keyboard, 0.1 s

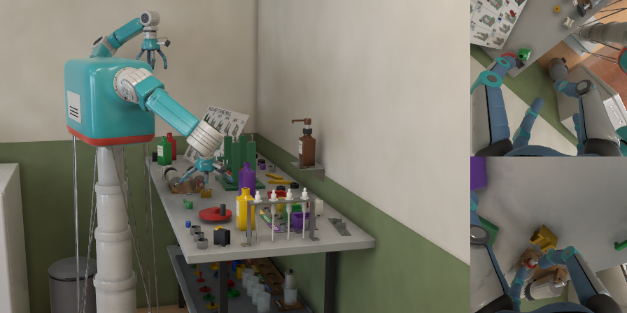R -111 590 2273, -3 94 34, -100 0 -7, 126, tips 0 -98 106, -9 0 106, 0 96 108, -61 0 123. L -377 170 2749, 0 100 0, 36 0 -93, 26, tips 0 20 123, 65 0 123, 0 -20 123, -66 0 123. Base. Camera 646, 0 21 98, 100 0 0

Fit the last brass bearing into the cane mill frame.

R> f2
